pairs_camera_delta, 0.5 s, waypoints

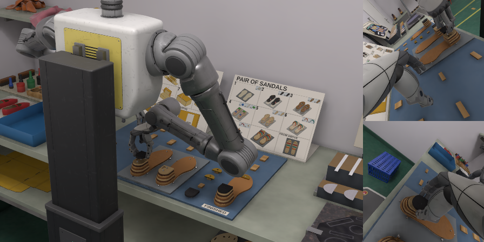R -155 125 1898, -2 91 40, -85 -23 48, 35, tips 14 23 134, 25 74 135, 7 74 135, -11 47 60. L -214 6 2112, -2 91 41, -85 -23 48, 75, tips 11 -5 134, 26 -96 136, 7 -96 136, -11 -44 71. Base. Camera 989, 3 -91 -41

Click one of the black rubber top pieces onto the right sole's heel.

R: position x=-9 y=+3 z=+4 rotation rx=+0.3 ry=-0.1 rz=+0.3 grip=-15 thumb thumb_x=+0 thumb_y=+21 thumb_z=-5 index index_x=-1 index_y=-10 index_z=-3 middle middle_x=-1 middle_y=-12 middle_z=-4 ring ring_x=+0 ring_y=+0 ring_z=+0 | L: position x=+1 y=+0 z=-1 thumb thumb_x=+0 thumb_y=+0 thumb_z=+0 index index_x=+0 index_y=+0 index_z=+0 middle middle_x=+0 middle_y=+0 middle_z=+0 ring ring_x=+0 ring_y=+0 ring_z=+0 | base forward=+0 left=+0 turn_left=+0.0
